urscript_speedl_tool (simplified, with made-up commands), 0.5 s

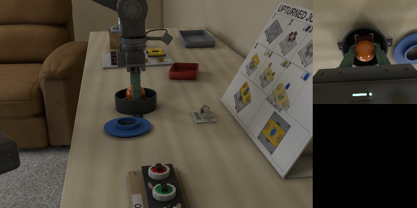R -64 351 1026, 0 100 0, 13 0 -99, 49. Camera 394, -1 35 94, 100 3 0

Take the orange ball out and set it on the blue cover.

speedl(in_tool([0.000, 0.000, -0.026, 0.00, 0.01, -0.21]), a=5)
rq_move(170)
